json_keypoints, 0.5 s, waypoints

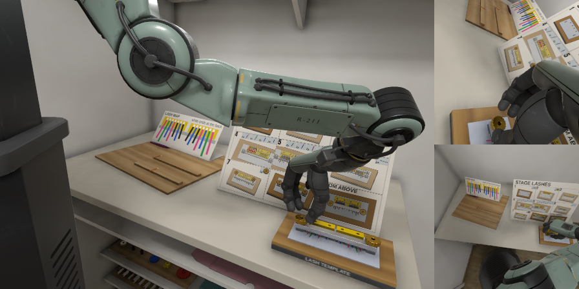R 133 -490 75, 2 0 -100, 96 29 2, 30, tips 20 32 148, 30 81 150, 8 81 149, -13 49 79. Base. Camera -353 -258 384, 94 -8 -32, -8 -100 3
{"arm": {"points": [131.1, -490.1, 195.5, 109.8, -497.0, 75.0, 157.2, -482.4, 76.0], "thumb": [19.8, 32.2, 147.9], "index": [30.5, 80.7, 149.7], "middle": [8.3, 80.9, 149.3], "ring": [-13.3, 48.5, 78.6]}, "base": [0.0, 0.0, 0.000]}

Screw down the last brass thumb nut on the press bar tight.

{"arm": {"points": [131.1, -490.3, 193.8, 108.1, -497.8, 73.3, 158.9, -482.2, 74.4], "thumb": [19.8, 30.2, 148.9], "index": [30.5, 82.0, 149.7], "middle": [8.3, 82.9, 150.3], "ring": [-13.3, 48.5, 79.6]}, "base": [0.1, 0.0, 0.000]}
